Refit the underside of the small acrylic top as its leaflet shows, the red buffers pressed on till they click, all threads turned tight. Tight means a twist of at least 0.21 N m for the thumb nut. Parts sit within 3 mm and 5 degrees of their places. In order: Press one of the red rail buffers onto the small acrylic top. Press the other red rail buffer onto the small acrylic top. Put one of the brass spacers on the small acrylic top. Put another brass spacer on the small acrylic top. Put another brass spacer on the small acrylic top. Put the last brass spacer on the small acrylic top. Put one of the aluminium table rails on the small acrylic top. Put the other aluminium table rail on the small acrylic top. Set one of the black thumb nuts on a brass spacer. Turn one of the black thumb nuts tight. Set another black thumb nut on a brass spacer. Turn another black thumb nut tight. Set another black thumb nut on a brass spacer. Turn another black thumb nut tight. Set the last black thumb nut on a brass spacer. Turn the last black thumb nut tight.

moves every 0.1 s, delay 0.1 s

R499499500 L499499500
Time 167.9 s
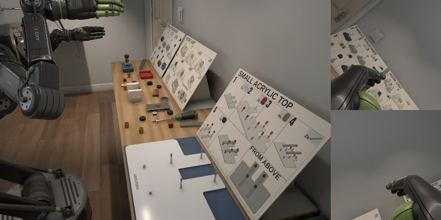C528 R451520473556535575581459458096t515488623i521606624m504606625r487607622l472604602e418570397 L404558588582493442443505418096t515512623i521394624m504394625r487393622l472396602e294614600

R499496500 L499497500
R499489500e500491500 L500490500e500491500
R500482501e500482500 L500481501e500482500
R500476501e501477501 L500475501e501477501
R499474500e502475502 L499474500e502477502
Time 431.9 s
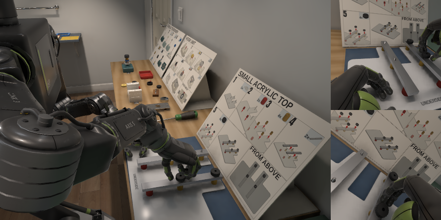C528 R509619379499600499595501530032t515523624i524570625m506570625r490541566l479540559e462543305 L475626415517570431402502478020t515471624i524436625m506435625r490460567l479461560e386621488

R501499500500467500500
R501499500501472500500 Lm499495502
R502499500501474500500
R502499500500475499500
R501499500499474499500e504503503
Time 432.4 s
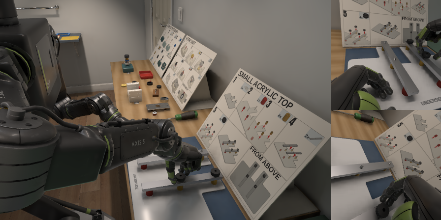C528 R509619379499600500561501579032t515523624i524570625m506571625r490540566l478540559e458539302 L475626415517570431402502478020t515471624i524436625m506435625r490460567l479461560e386621488

R500500500499473500500e504511502
R500499501500472500500i499500500e506515503
R500499501500471500500e508516505 Le500499500
R500500501500463500500e514518512
R500500501500453500500
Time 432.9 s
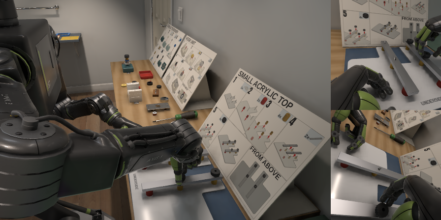C528 R509619378500600499514501599032t515523624i524570625m506571625r490540566l478540559e461544304 L475626415517570431402501478020t515471624i524436625m506435625r490460567l479461560e386622488

R500500502500448500500 Lm499496503
R500500502500446500500
R500500501500446499500e531503537
R500500501499448499500
R501499501499467499500
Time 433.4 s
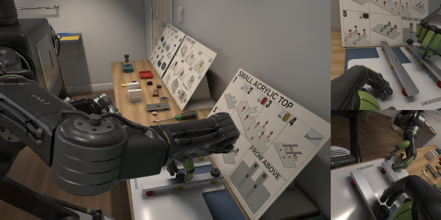C528 R509619379500600501427499569032t515523624i523570625m506571625r490540566l478540559e476550320 L475626415517570431402501478020t515471624i524436625m506436625r490460567l479461560e386621488

R500500500499488500500
hold
hold
Rt500505500i500496500m500496500
Ri500495500
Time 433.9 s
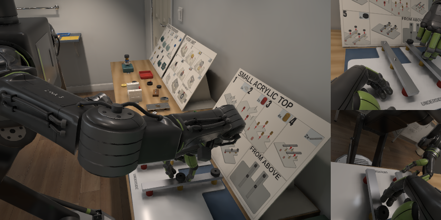C528 R510619378500600501411500545032t515523624i523570625m506571625r490540566l478540559e480550326 L475626415517570431402502478020t515471624i524436625m506436625r490460567l479461560e386621488

Rt500505500m500496500 Lm500494503
Rt500499500i500496500m500496500
Rt500501500i501500500m500501500
Rt501514496i500494498m500495498r500500499l501500499
Rt503528490i498488496m500489495r500500497l501500498
Rt504535485i497484494m499485493l501500497
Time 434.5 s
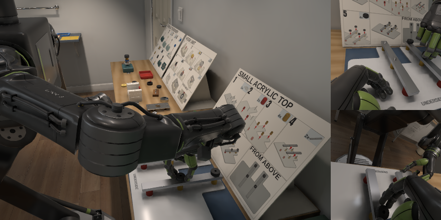C528 R510619378500600500411500545021t515528624i524563625m506566624r490540566l479540559e480550326 L475626415517570431402501478020t515471624i524436625m507436625r490460567l479461560e386621488

R499499501500502500500t503532487m499485494r500500497
R499499501500520500500r500500497l500500498
R499499502500541500500t502529488i498486495l500500498e479497470 Lm499494502
R499498501500551500500t502527489i499488496m500487495r500500497l500500498
R500498500500553500500t501525491i499489497m500488496r500501497l501501498
